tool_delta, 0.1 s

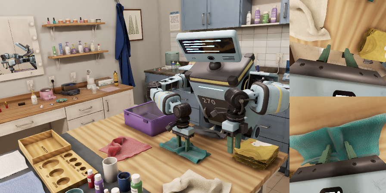R 162 600 1083, 0 100 0, -65 0 76, 42. L 326 471 821, -1 100 -1, 77 1 64, 44. Base. Camera 619, -2 27 96, 100 7 0

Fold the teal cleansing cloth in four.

R500501504500500500493 L500500500500500500500
